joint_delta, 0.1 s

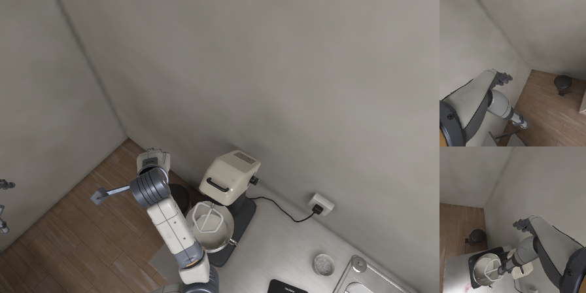R joints -4 108 51 90 104 -98 14, 361 -377 1576, 0 0 -100, 100 0 0, 96, tips 15 -12 123, 21 106 124, 4 106 125, -13 107 122, -28 104 102. L joints 143 17 -91 91 106 -93 74, 384 -13 1574, 0 0 -100, -100 0 0, 96, tips 15 12 123, 21 -106 124, 4 -106 125, -13 -107 122, -28 -104 102. Torso joints 887. Camera 29 -462 2289, 47 -13 -87, -26 -97 1

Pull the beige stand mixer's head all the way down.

R498509502489505498496500 L503497502489502495493500 T475
